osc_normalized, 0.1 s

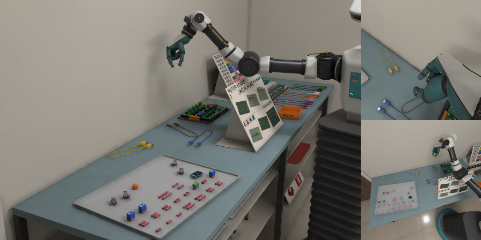R 449 -698 341, 23 34 -91, 54 -83 -17, 8, tips 15 30 124, 15 64 126, 6 43 74, -10 40 66, -22 39 59. Base. Camera 1800 716 722, -66 -68 -31, -72 70 0

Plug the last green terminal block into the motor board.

[0.000, 0.000, 0.000, 0.000, 0.000, 0.000, 0.83, 0.000, 0.000, 0.000, 0.000, 0.000, 0.000, 0.000, 0.000, 0.000, 0.000, 0.000, 0.000, 0.000, 0.000, 0.000, 0.114, 0.068, 0.010]
